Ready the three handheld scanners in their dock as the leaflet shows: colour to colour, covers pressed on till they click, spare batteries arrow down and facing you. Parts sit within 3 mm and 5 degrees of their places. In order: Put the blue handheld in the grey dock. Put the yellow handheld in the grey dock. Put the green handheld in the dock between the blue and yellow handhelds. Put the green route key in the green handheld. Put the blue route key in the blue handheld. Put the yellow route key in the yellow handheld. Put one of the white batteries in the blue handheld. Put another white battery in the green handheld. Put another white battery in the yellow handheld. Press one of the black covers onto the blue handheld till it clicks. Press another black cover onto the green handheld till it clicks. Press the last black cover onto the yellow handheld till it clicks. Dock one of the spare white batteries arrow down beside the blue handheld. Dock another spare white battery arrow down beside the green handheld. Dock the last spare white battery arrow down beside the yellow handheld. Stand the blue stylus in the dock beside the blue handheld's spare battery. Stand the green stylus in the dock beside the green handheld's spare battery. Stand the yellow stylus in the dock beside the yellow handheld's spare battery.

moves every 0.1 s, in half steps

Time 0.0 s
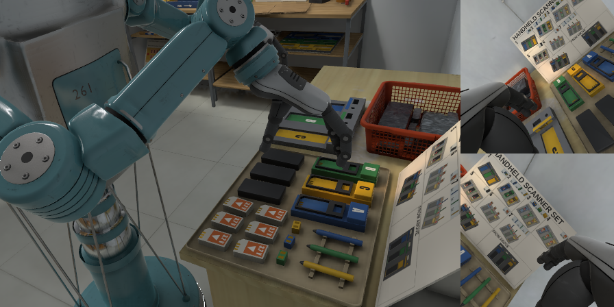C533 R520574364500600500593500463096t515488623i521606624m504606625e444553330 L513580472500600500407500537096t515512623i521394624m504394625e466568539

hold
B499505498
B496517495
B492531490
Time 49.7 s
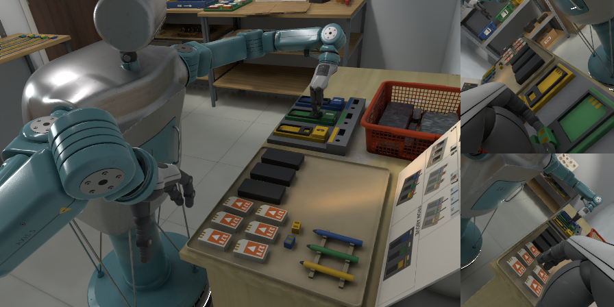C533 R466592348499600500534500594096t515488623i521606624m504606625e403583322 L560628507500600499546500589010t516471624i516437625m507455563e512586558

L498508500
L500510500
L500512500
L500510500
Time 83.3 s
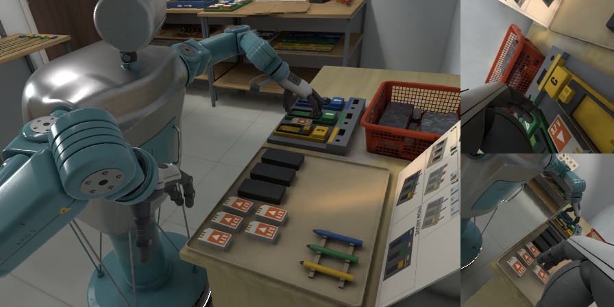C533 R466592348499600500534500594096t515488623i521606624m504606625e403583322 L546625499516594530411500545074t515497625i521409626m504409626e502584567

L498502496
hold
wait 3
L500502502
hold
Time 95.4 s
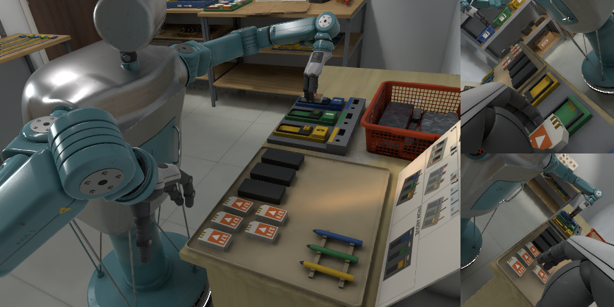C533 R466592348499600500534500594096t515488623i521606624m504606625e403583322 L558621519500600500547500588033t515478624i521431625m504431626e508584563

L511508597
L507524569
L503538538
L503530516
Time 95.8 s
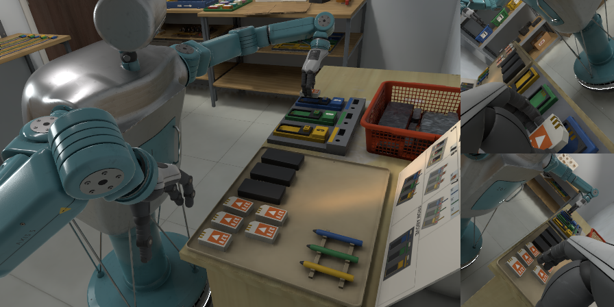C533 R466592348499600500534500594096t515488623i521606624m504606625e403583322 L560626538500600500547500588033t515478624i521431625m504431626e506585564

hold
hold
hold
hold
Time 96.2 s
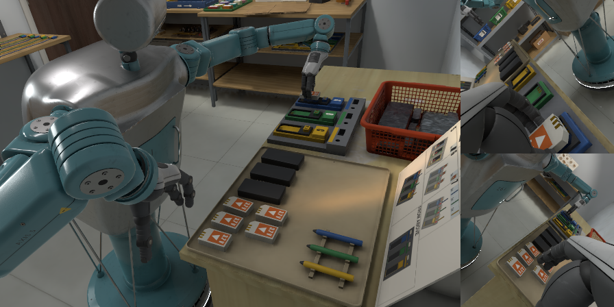C533 R466592348499600500534500594096t515488623i521606624m504606625e403583322 L560627538500600501547499588033t515478624i521431625m504431626e506585564

L498502500498502500500
L498504500
L498508500
L500510500
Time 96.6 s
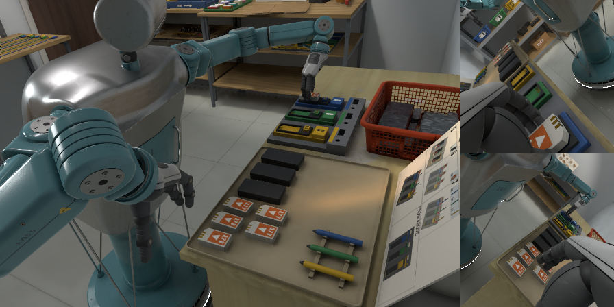C533 R466592348499600500534500594096t515488623i521606624m504606625e403583322 L560628538500600500548500588033t515478624i521431625m504431626e506585564

L500510500
L500510500
L500506500
hold
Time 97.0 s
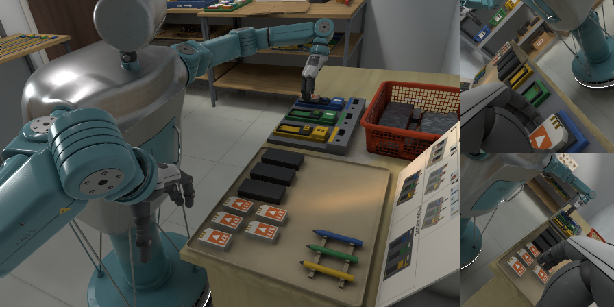C533 R466592348499600500534500594096t515488623i521606624m504606625e403583322 L560630538500600500548500588033t515478624i521431625m504431626e506585564

hold
L500504500t501490498i500506499m500504499
Lt500501500i500501500m500501500
Li500499500m500499500
Lt500501500i500498500m500498500
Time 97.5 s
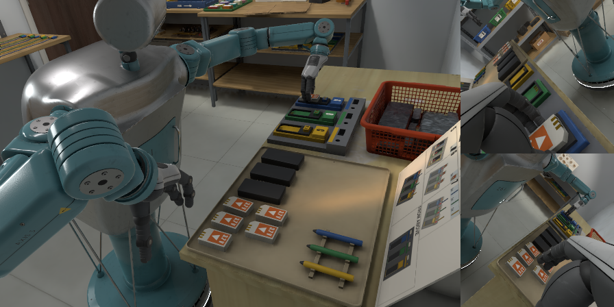C533 R466592348499600500534500594096t515488623i521606624m504606625e403583322 L560630538500600500548500588035t515481624i521430626m504431625e506585564

Lt500501500i500497500m500497501
Lt500502500i500497500m500496501
L500500500t500505500i500494500m500491501
L500492500t500504500m500490501
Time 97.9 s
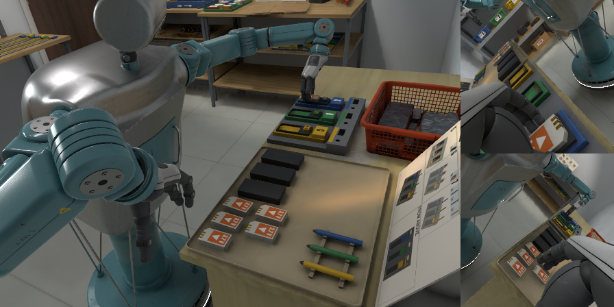C533 R466592348499600500534500594096t515488623i521606624m504606625e403583322 L560630538500600500548500588039t515482624i521427626m504429625e506585564

L498472496t500501500m500492500
L495454486m500499500
L483460453
L470480418m500502500
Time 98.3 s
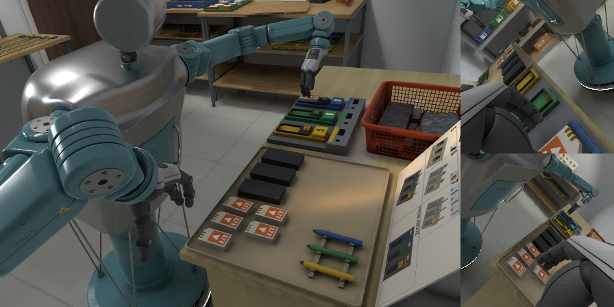C533 R466592348499600500534500594096t515488623i521606624m504606625e403583322 L558623534500600500548500588047t515484624i521423626m504421626e506584565

L461492399
L460498395
L460502393498498500500
L460504393e511498493
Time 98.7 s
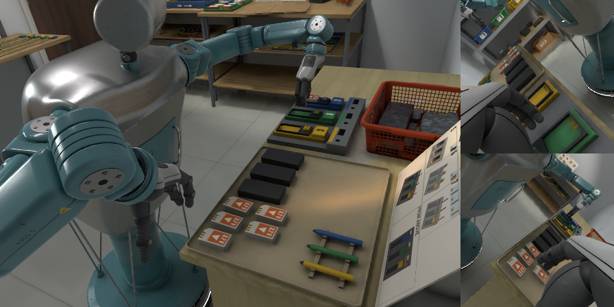C533 R466592348499600500534500594096t515488623i521606624m504606625e403583322 L551622515500600501548499588047t515484624i521423626m504422626e505584565

L460502395
L462500395
L462502393
L460502393
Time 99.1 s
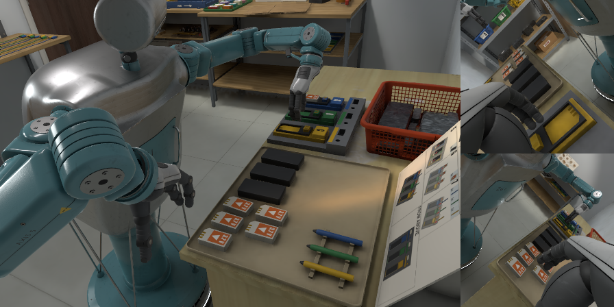C533 R466592348499600500534501594096t515488623i521606624m504606625e403583322 L543623492501600501547499588047t515484624i521423626m504422626e510586561

L460502395
L462502395
L462502395
L462502395498498500500e543510435
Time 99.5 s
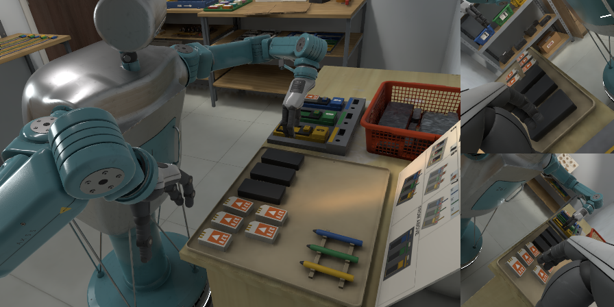C533 R466592348499600500534501594096t515488623i521606624m504606625e403583322 L534623470501600501547499588047t515484624i521423626m504422626e519590549

L460500395e541510431
L460500397e540508421
L462504397e538508415
L462502395e533504410
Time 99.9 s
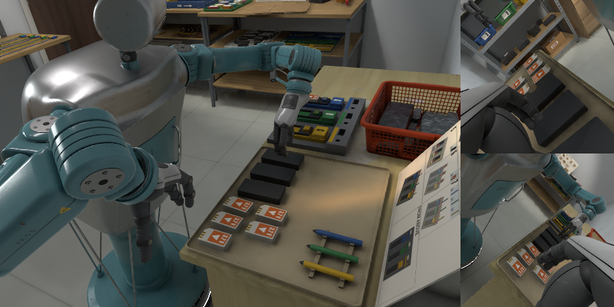C533 R466592348499600500534501594096t515488623i521606624m504606625e403583322 L525623444501600500546499589047t515484624i521423626m504422626e528591532

L460502395
L462500395
L462502397
L462502397
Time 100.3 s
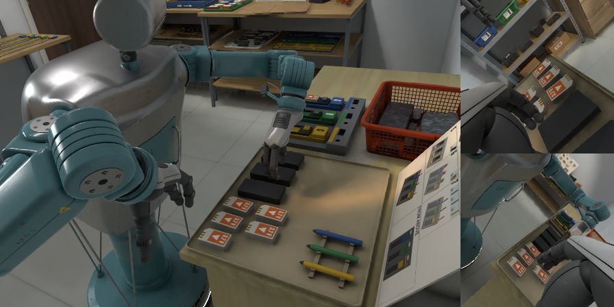C533 R466592348499600500534501594096t515488623i521606624m504606625e403583322 L516624422500600501546499589047t515484624i521423626m504422626e533592511

L462502397498498500500e500492398
L462502395e493490399
L462508397e485494399
L463514401
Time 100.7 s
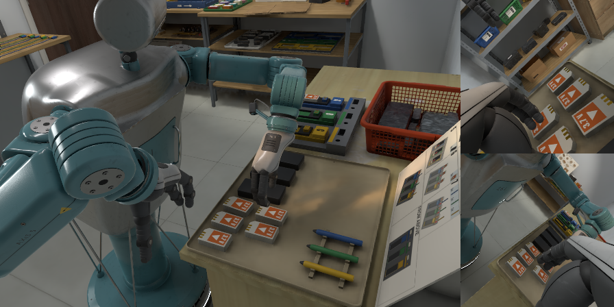C533 R466592348499600500534501594096t515488623i521606624m504606625e403583322 L509624402500600500546500589047t515484624i521423626m504422626e531591489

L470522420
L480528442
L490520471
hold
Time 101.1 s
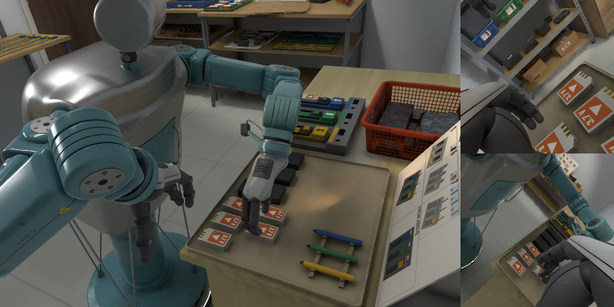C533 R466592348499600500534501594096t515488623i521606624m504606625e403583322 L503629387500600500546500589047t515484624i521423626m504422626e527592476

L502500500
L502500500500500500500
hold
L500502500
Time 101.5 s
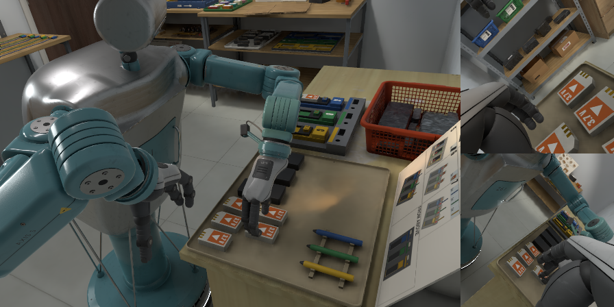C533 R466592348499600500534500594096t515488623i521606624m504606625e403583322 L503629386500600500546500589047t515484624i521423626m504422626e527592476

L502512500
L502524500
L502532500
L502532500t500497500i500503500m500503500
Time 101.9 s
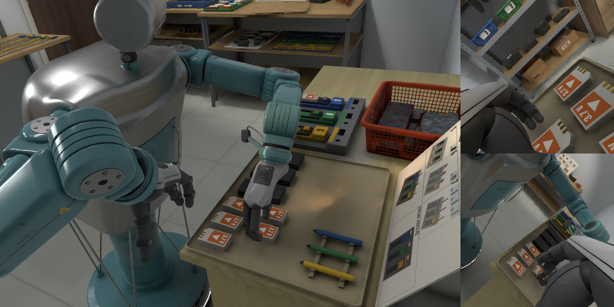C533 R466592348499600500534500594096t515488623i521606624m504606625e403583322 L503634386500600500546500589047t515484624i521423626m504422626e527595477

L500524500t500495500i500506500m500506500
L500512500
Lt500495500i500506500m500506500
Lt500496500i500506500m500506500
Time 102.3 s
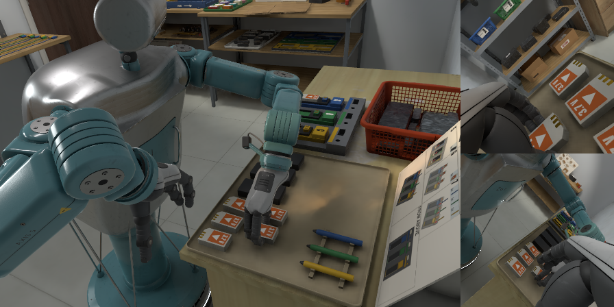C533 R466592348499600500534500594096t515488623i521606624m504606625e403583322 L503637386500600500546500589037t515480625i521428626m504428626e526597477

Lt500501500i500501500m500506500
Lt501495499i500504499m500501499
Lt501487497i500507498m500502498
Lt502480495i500511497m500504498
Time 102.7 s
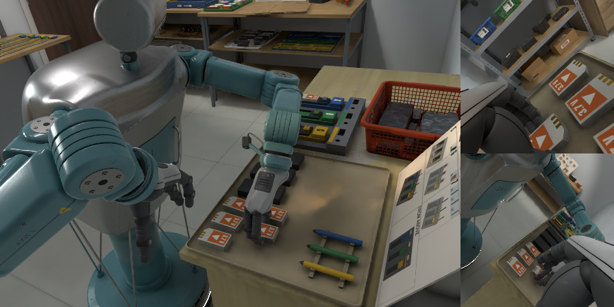C533 R466592348499600500534500594096t515488623i521606624m504606625e403583322 L503637386500600500546500589034t515479624i521430626m504430625e526597477

Lt501480495i500512497m500505498
Li499513497m500507498
L500496500
L500474500
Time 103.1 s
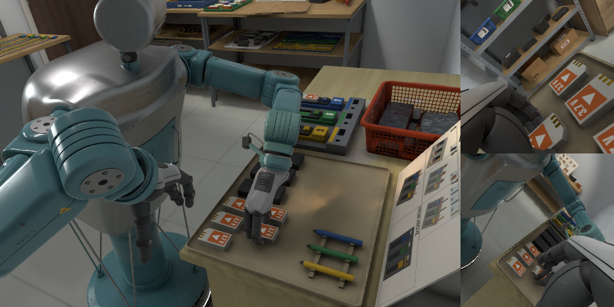C533 R466592348499600500534500594096t515488623i521606624m504606625e403583322 L503637386500600500546500589033t515478624i521430626m504430625e527597477

L502450506
L513444539e518468533
L527456574e527476570
L535472597e527490592
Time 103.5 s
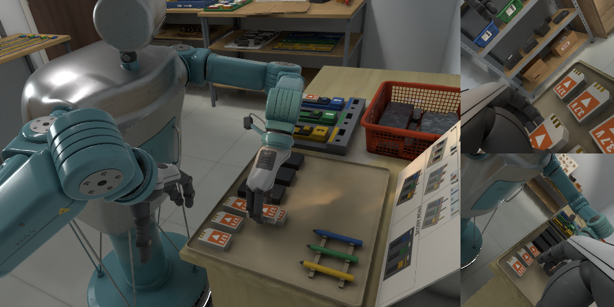C533 R466592348500600500534500594096t515488623i521606624m504606625e403583322 L506627394501600500546500589033t515478624i521430626m504430625e530591484

L536486605e521500602
L536492607e514504605
L536492607e506502605
L538494607502502502500e498502604
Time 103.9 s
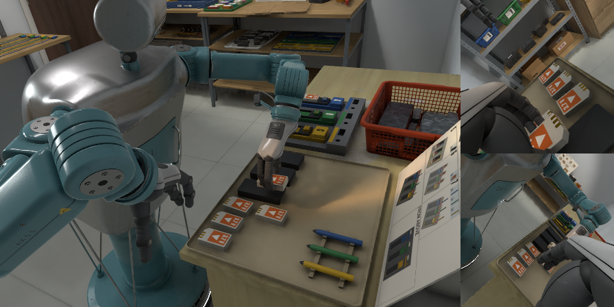C533 R466592348499600500534500594096t515488623i521606624m504606625e403583322 L513624414501600499545500589033t515478624i521430626m504430625e533592506

L538494609e488498603
L536494609
L538494609
L538494607
